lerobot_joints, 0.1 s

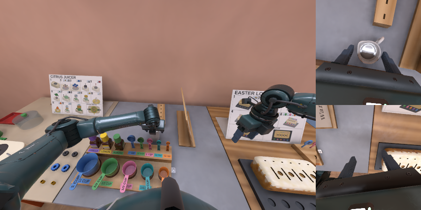R joints 103 68 -108 110 -87 84 24, 417 -328 185, -1 0 -100, 30 -95 0, 71. L joints 62 25 -80 98 -136 85 72, 503 64 79, 38 1 -92, 0 -100 -1, 78. Torso joints 488. Base. Head 5 38. Camera 115 8 569, 79 7 -61, 9 -100 0
{"right_j1.pos": 103.0, "right_j2.pos": 68.0, "right_j3.pos": -107.5, "right_j4.pos": 110.2, "right_j5.pos": -87.0, "right_j6.pos": 83.8, "right_j7.pos": 23.9, "right_grip.pos": 64, "left_j1.pos": 62.5, "left_j2.pos": 24.7, "left_j3.pos": -79.9, "left_j4.pos": 98.1, "left_j5.pos": -136.2, "left_j6.pos": 84.5, "left_j7.pos": 71.8, "left_grip.pos": 71, "t1.pos": 488.1, "forward.pos": 0.0, "left.pos": 0.0, "turn_left.pos": 0.0, "pan.pos": 5.4, "tilt.pos": 37.8}

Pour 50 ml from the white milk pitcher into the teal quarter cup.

{"right_j1.pos": 103.1, "right_j2.pos": 68.0, "right_j3.pos": -107.4, "right_j4.pos": 110.2, "right_j5.pos": -86.9, "right_j6.pos": 83.9, "right_j7.pos": 23.9, "right_grip.pos": 64, "left_j1.pos": 60.7, "left_j2.pos": 24.1, "left_j3.pos": -81.3, "left_j4.pos": 95.0, "left_j5.pos": -138.1, "left_j6.pos": 81.0, "left_j7.pos": 71.3, "left_grip.pos": 71, "t1.pos": 487.2, "forward.pos": 0.1, "left.pos": 0.0, "turn_left.pos": 0.0, "pan.pos": 5.4, "tilt.pos": 37.8}
